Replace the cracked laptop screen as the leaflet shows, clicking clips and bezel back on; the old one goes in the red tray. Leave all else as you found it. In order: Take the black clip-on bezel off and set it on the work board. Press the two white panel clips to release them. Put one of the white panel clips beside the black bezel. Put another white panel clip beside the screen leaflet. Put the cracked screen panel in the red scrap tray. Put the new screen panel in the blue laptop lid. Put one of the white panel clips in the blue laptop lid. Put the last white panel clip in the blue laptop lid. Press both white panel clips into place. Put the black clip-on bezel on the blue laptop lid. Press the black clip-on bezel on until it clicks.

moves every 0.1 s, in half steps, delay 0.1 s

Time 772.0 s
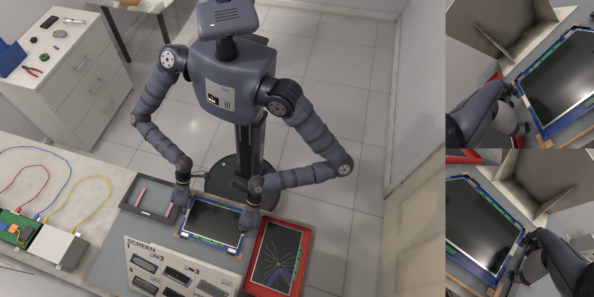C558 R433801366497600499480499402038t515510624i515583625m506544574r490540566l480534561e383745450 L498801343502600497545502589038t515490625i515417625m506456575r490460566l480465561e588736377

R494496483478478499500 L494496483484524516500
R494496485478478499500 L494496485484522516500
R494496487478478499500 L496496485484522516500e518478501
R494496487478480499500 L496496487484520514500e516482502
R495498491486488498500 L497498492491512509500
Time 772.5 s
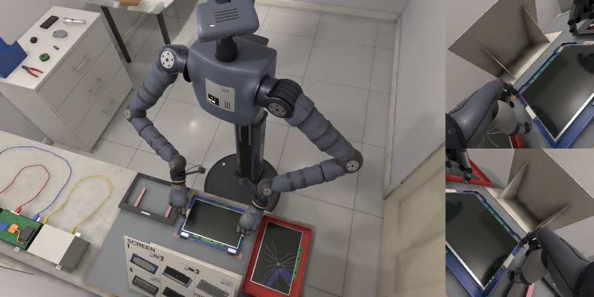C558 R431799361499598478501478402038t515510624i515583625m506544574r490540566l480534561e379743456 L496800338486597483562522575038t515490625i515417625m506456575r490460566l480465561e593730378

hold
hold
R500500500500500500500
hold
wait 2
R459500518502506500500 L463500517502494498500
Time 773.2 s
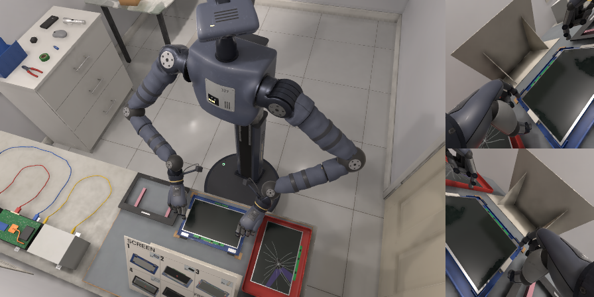C558 R431799360501597474504474403038t515510624i515583625m506544574r490540566l480534561e378743457 L495799337483597481564526573038t515490625i515417625m506456575r490460566l480465561e593730378

R418498537506512501500 L426498534505488495500
R400498546508514499500e456456550 L409496541505486493500
R399498544508514499500e459454547 L407496541505486495500
R401498542508514501500e465456547 L411498540505486495500
R405498541508514501500e469456546 L416498538505486495500
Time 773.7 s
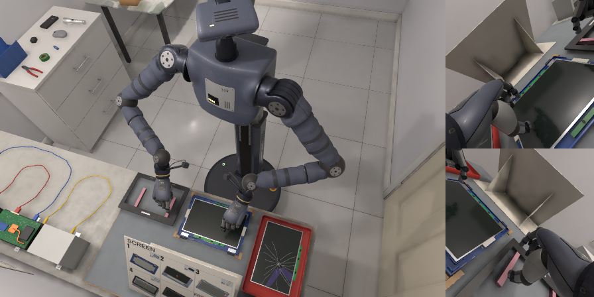C558 R408799370498598480493480402038t515510624i515583625m506544574r490540566l480534561e368732470 L475799347489598483556520580038t515490625i515417625m506456575r490460566l480465561e573751381

R405496541508514501500e474454543 L416496538505486495500
R403496543508514501500e478454541 L414496538505486495500
R401498542508514501500e480456540 L411496540505486495500
R403500543508516501500e483458536 L412498538505486493500
R405498543508514501500 L414498538507486493500
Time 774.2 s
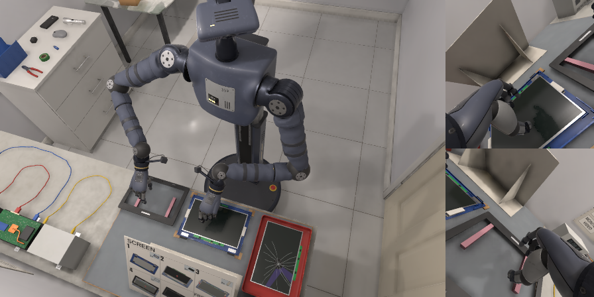C558 R381798382495599488480487403038t515510624i515583625m506544574r490540566l480534561e362720482 L452798357496599487545513588038t515490625i515417625m506456575r490460566l480465561e542764388

R403496541508514501500 L416498538507486495500e391510525
R407500541508514501500 L418500539505486497500e398502524
R414504538508512501500 L424504534505488497500
R442524526506508501500 L448522523503492496500
R472538512504504501500 L476538511500496498500
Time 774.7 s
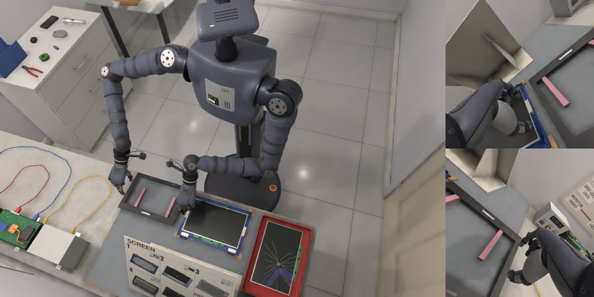C558 R356799393493600496468494405038t515510624i515583625m506544574r490540566l480534561e360712487 L430799367503600493535506594038t515490625i515417625m506456575r490460566l480465561e517764395

R493528505502502500500 L493528503
hold
R502500498 L502500500
R500500500
hold
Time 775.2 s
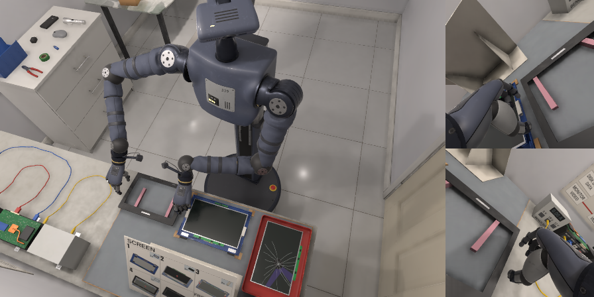C558 R355804394493600497467495406038t515510624i515583625m506544574r490540566l480534561e360714487 L428804368503600492534506594038t515490625i515417625m506456575r490460566l480465561e516764396

hold
hold
R502510500 L498510500
R502520502498502500500 L494520499
R500524502 L494524499
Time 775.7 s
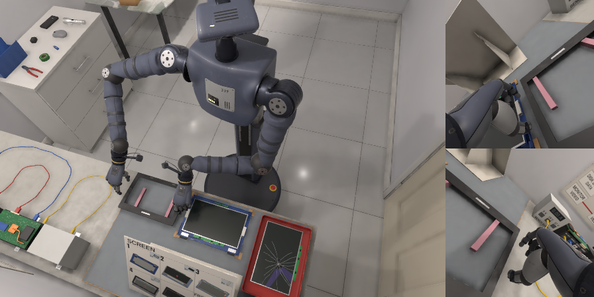C558 R355805394493600497467495406038t515510624i515583625m506544574r490540566l480534561e361715486 L428806368503600492534506594038t515490625i515417625m506456575r490460566l480465561e516764396

R500524500 L496520499
R503514496 L496514501e497496492
R507504497 L493504503e494494483
R511500495 L492500503e490494484
R515500494 L487500504e488494488
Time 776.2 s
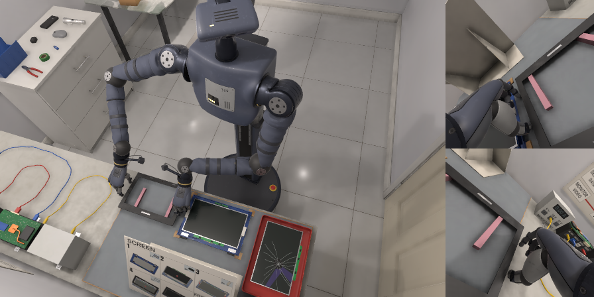C558 R355809394493600496466494406038t515510624i515583625m506544574r490540566l480534561e362718485 L426809368503600492534506594038t514490624i515417625m506456575r490460566l480465561e514763394

R511498495 L487500504e490494488
R508500497498500498500 L491500505501500504500e496494485
R506498499496498487500 L495498503506502515500e519498479
R504496499492496475500 L500496502508504525500t504500500
R504496499488496468500 L502496500512504532500
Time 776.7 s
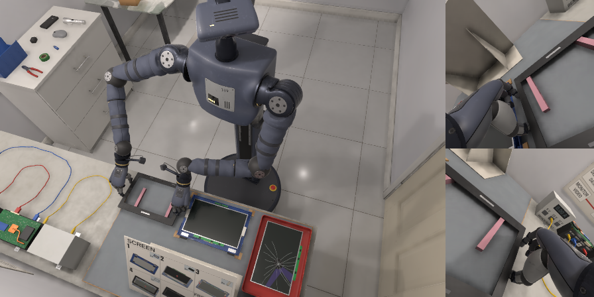C558 R356809394499600494466494406038t512510624i513584625m506544574r490540566l480534561e361716486 L425809368497600495533506594038t511490624i514416625m506456575r490460566l480465561e518763389

R504494499486498468500 L502494502512502532500
R504492499490498472500 L500490502510502528500
R505492497491498478500 L497488504507502523500e531500492
R503488494492498483500 L497486504505502519500e525500494
R504476499495498489500 L497476504504502513500i501501500
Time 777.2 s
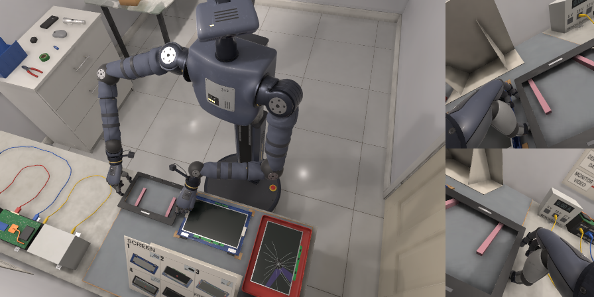C558 R356808394523596485465494406038t512510624i513584625m506544574r490540566l480534561e357705478 L425808368474596503533506594038t511490624i513416625m506456575r490460566l480465561e529764388

R504462501497498493500 L495464505
R508472503 L495470505501502504500
hold
L495496503
hold
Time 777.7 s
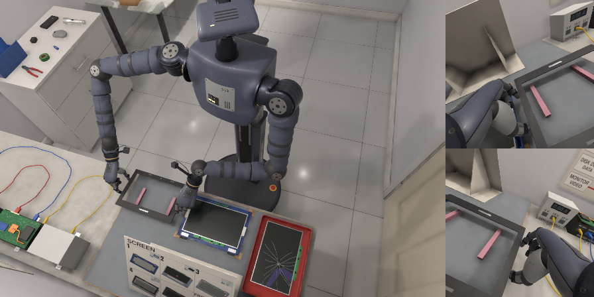C558 R356802395527595484465494406038t512510624i513584625m506544574r490540566l480534561e355699478 L425802369470595505534506594038t512490624i513417625m506456575r490460566l480465561e530764388

R507500495
hold
hold
R535498485 L522496491
R559498470500498498500 L548496479502500500500
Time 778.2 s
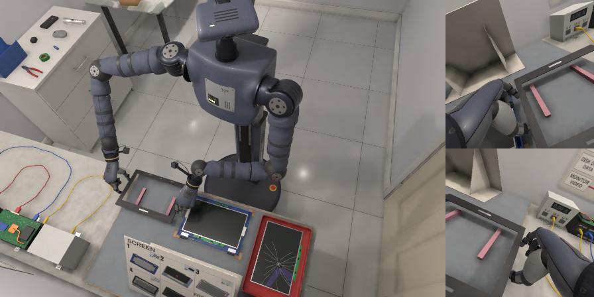C558 R357802394527595484466494406038t512510624i513584625m506544574r490540566l480534561e356701479 L426802369470595505534506594038t512490624i513417625m506456575r490460566l480465561e532764387

R569498470502498498500 L558496476e557492480
R582496463 L569498470e570486476
R595498457 L582498463504502501500e584478476
R600498452500500498500 L591496459e592472477
R604498450502500498500e517550466 L593496459502500500500e592466479
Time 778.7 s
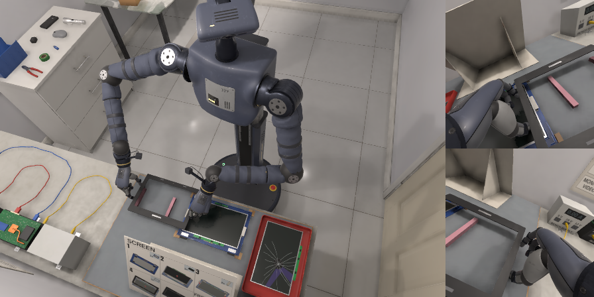C558 R377802385527595486466496406038t512510624i513584625m506544574r490540566l480534561e361717481 L446802359470595506533504594038t511490624i513417625m506456575r490460566l480465561e553759381

R604496450502498498500 L593496459502500500500e590458479
R604496450 L593496457504500501500
R606498453500498498500 L593496459
R606498453502498498500 L593496459502500500500
R606496453 L593496459502500500500
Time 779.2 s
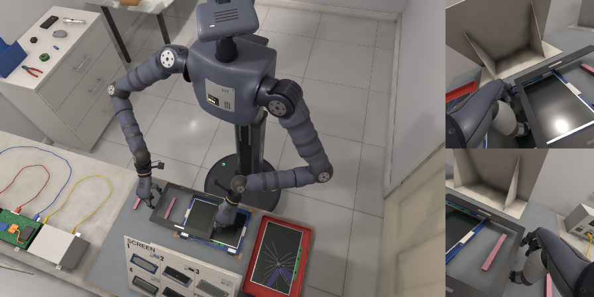C558 R403801372528595488466498406038t512510624i514584625m506544574r490540566l480534561e367730469 L473801347471595508533502594038t512490624i513417625m506456575r490460566l480465561e577745377

R604498454501500496500 L593496459504502501500e573422482
R597502457501500496500 L584500462e561424483
R586506462502498498500 L574506466502500500500
R558518474e532524458 L547518481
R530530488e523518479 L519530493
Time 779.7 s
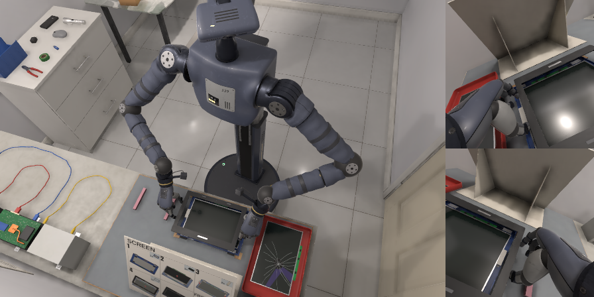C558 R427802361529595490467500406038t512510624i514584625m506544574r490540566l480534561e377741455 L496802337472595510533500595038t512490624i513417625m506456575r490460566l480465561e592729374

R515526496e513512494 L502524502
L495510503
R506500499 L493500503
hold
hold
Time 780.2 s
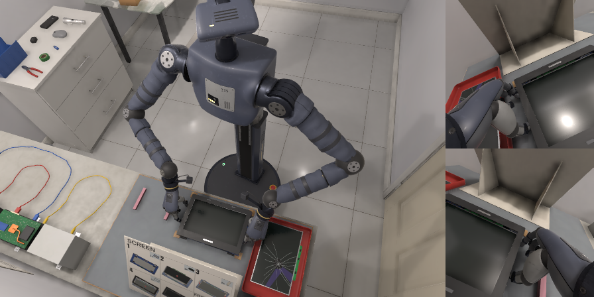C558 R428807360529595490467500406038t512510624i514584625m506544574r490540566l480534561e379742454 L498807336472595510532500595038t512490624i513417625m506456575r490460566l480465561e591730375

hold
hold
R508498501500500500500 L494500501502502502500
L494504501
R508498499500500500500 L496504501502502502500
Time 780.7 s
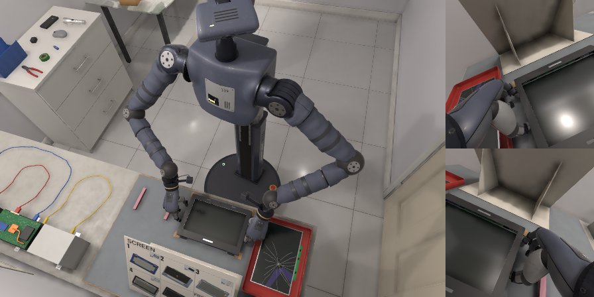C558 R428807361528595490466500406038t512510624i514584625m506544574r490540566l480534561e379742454 L498807336472595511533499594038t512490624i513417625m506456575r490460566l480465561e591730375

R508500499500500500500 L495504503501502504500
R508502499500500500500 L493504503
L493504503
R504500501 L492502503
R502500500 L489500505
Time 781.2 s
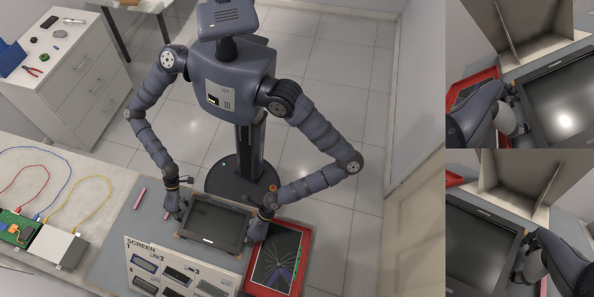C558 R428807361527596490465501406038t512510624i514584625m506544574r490540566l480534561e379743454 L498809336470595511533499594038t512490624i513417625m506456575r490460566l480465561e591730375

R504502501
R504504499
R504506499499498496500 L492500503500502500500
R506506501 L492500503498502498500
R506504501
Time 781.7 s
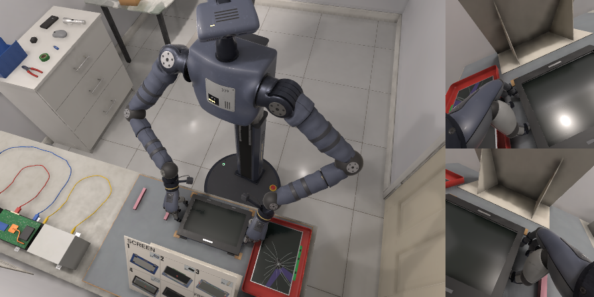C558 R428809361529595490466501406038t512510624i514584625m506544574r490540566l480534561e379743455 L497809336472595511534499594039t512490624i513417625m506456575r490460566l480465561e590731375

R506502499
hold
hold
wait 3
R498500502 L502500500
R489498505 L508496499
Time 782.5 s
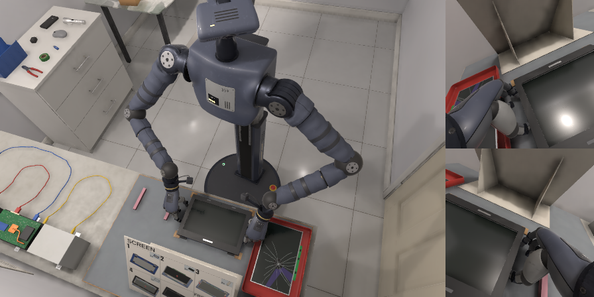C558 R428809361529595490466501406038t513510624i514584625m506544574r490540566l480534561e379743455 L498809336472595511534499594039t513490624i513417625m506456575r490460566l480465561e591731375

R489484505 L508484497
R493470505502500502500 L506470501500500498500
R507472509507500509500 L500472512500500488500
R520480513514498516500 L495480523501500478500
R530488516519498523500 L491488531500502472500
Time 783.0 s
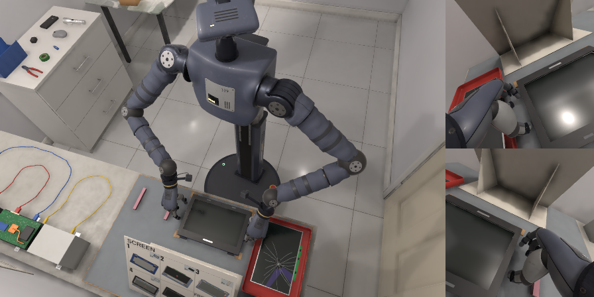C558 R428803364523597495467503406038t515510624i515583626m506544574r490540566l480534561e378741454 L499803338480597511534496594038t515490624i514417625m506456575r490460566l480465561e591728373

R534492517523498525500e520502448 L489494535501502468500
R530498516521498525500e522502449 L491500533501502468500
R524506514517498521500 L492506527502502474500
R515516508510498512500 L495516518500500486500
R505526505 L497524506
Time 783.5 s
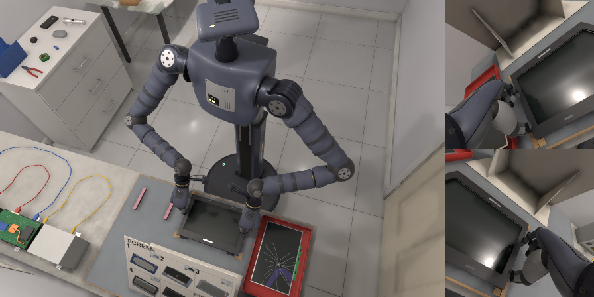C558 R434804368504599511467512406038t515510624i515583626m506544574r490540566l480534561e384743443 L498804346504599511533488594038t515490624i514417625m506456575r490460566l480465561e583737372

R500528502 L500526502
R501532504 L502532502
R499534504 L502532502
R497528504 L502528502
R497508504 L502506502508502497500
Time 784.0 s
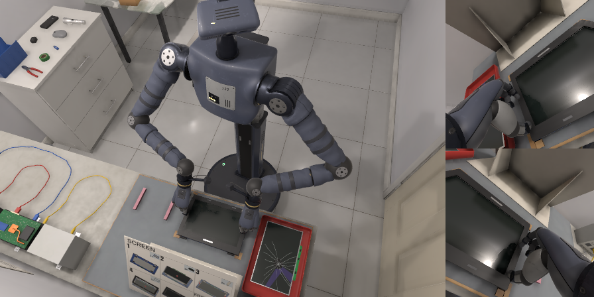C558 R435805368503600507467508406038t515510624i514582625m506544574r490540566l480534561e384744444 L497806345502600507533492594037t515490624i513419624m506456575r490460566l480465561e583738373

R498486502506498499500 L502484502507504497500e506484487
R495478493496490499500 L499476494498510502500
R494476489486482502500 L497476490489518508500
R495484491479478503500 L498484488482522512500
R494490487475476503500 L496490485478524513500
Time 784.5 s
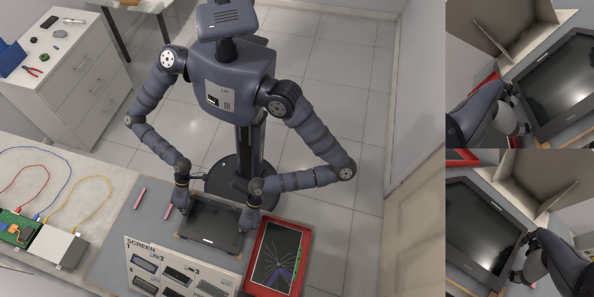C558 R433801366501600500478500403038t515510624i515583625m506544574r490540566l480534561e381741446 L497801343499600501544500590038t515490624i514417625m506456575r490460566l480465561e587733372

R492494485475474503500e478486523 L497494481478526513500
R492496483475474503500e481486521 L497496481478526513500
R492496483473474502500e484492524 L497496481478524515500
R492496489475476503500 L498496486480524513500
R495498495486486502500 L499498494489516508500
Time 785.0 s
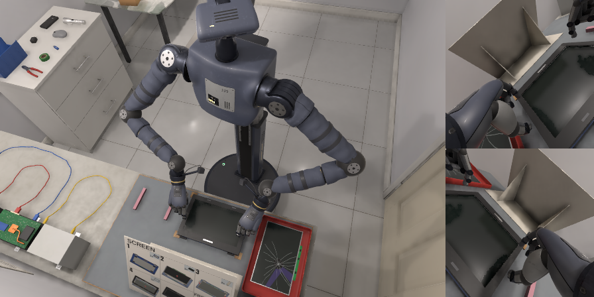C558 R431800360501597476502476403038t515510624i515583625m506544574r490540566l480534561e376739453 L495800338485597482563524574038t515490624i514417625m506456575r490460566l480465561e592728374

R498500498
hold
hold
hold
hold
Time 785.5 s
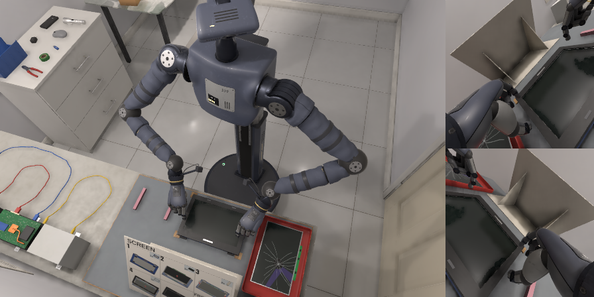C558 R431800360501597475504474403038t515510624i515583625m506544574r490540566l480534561e376739453 L495800337483597481564526572038t515490624i514417625m506456575r490460566l480465561e593727374

hold
R478468513488508502500t500491500i500509500l499503500 L484468500491498507500t500508500i501491500l499497500
R458438526477516505500t500484500i500516500 L470438498482498514500t500516500i501484500
R449428533473518504500 L465428501479498517500m500500499
R449428531473518504500l500501500e483486564 L464428501479498517500i500492500l500499500e497510508
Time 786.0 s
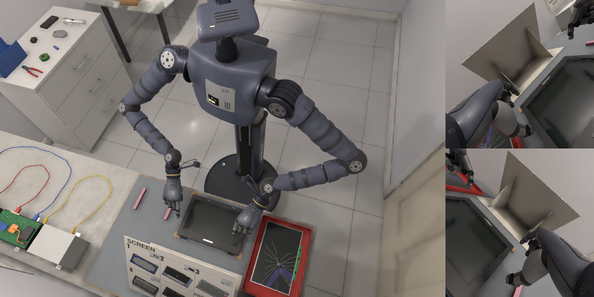C558 R423789364496592462496462408059t515496625i515598626m506544574r490540566l479537561e373738464 L490789337475592471560538570059t515504624i515403625m506456575r490460566l479463560e593728376

R449428529473518506500l500501500e484482558 L464428497479498517500t500502500l500499500e493514505
R452428525473518506500l500501500e486484557 L464430495479498517500e491518507
R452430527473518504500l500501500e490484555 L466432495479498517500e489522508
R449428529473520504500e491480551 L464430497479498517500l500499499e485524508
R449428529473520504500l500501499e491478547 L464430499479498517500e481526507
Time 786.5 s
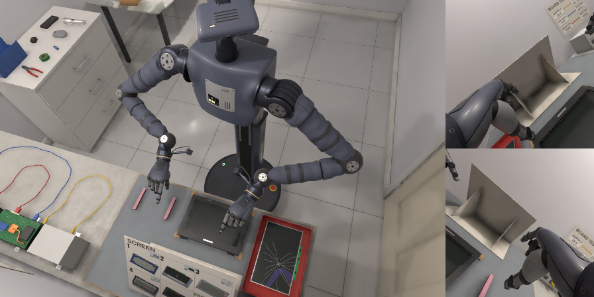C558 R409769371484580442483440422062t515494624i515599625m506544574r490540566l479538560e369733480 L479769335462580453551560561062t515506624i515400625m506456574r490460566l479462560e591733378

R451430529473518506500e492478543 L464430497479496517500e477530505
R452430527473518506500e492478539 L464432495479496517500
R454434524473518504500e493478533 L466436495480498515500
R472460514484512502500 L480460499486500510500
R491488505 L494486501
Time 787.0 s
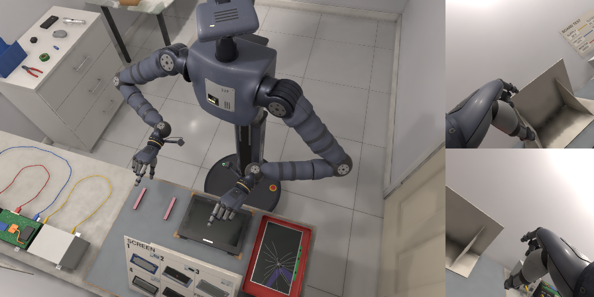C558 R397751377471564429475424440062t515494624i515599625m506544574r490540566l479539560e367727489 L470751334453565440540576550062t515506624i515400625m506456574r490460566l479461559e584740379

hold
R502500498500500502500
hold
hold
hold
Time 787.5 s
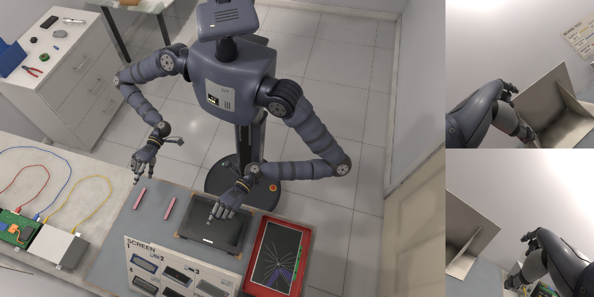C558 R397751377470564429476423441062t515494624i515599625m506544574r490540566l479539560e367727489 L470751334452564440540577550062t515506624i515400625m506456574r490460566l479461559e584740379

L500500500
R500500500
hold
hold
hold
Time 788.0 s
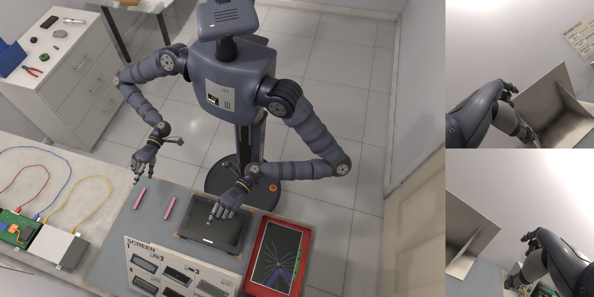C558 R397751377470564429476423441062t515494624i515599625m506544574r490540566l479539560e367727489 L470751334452564440540577550062t515506624i515400625m506456574r490460566l479461559e584740379

hold
hold
hold
hold
hold
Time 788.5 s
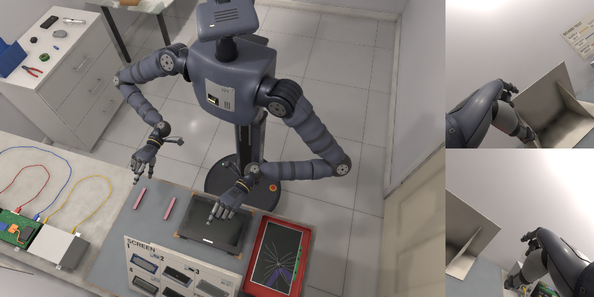C558 R397751377470564429476423441062t515494624i515599625m506544574r490540566l479539560e367727489 L470751334452564440540577550062t515506624i515400625m506456574r490460566l479461559e584740379

done
